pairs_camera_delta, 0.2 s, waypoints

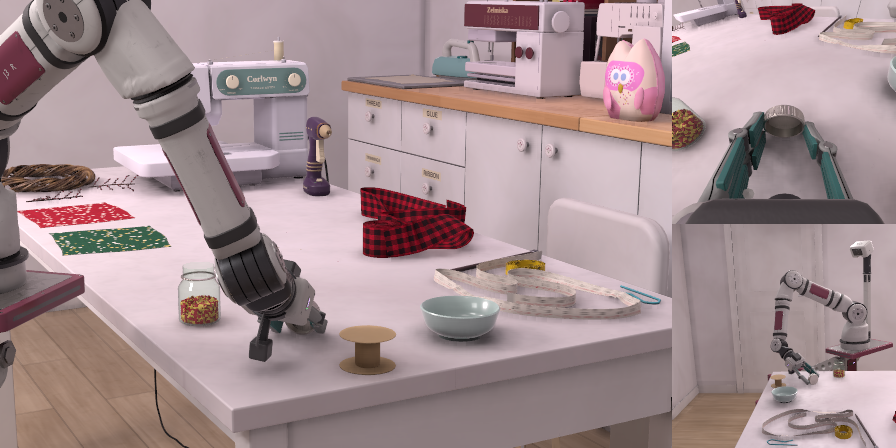R -52 131 1537, 20 32 93, 95 19 -26, 48. Camera 472, 0 -98 -21

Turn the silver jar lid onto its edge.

position x=+0 y=+0 z=+0 grip=+30
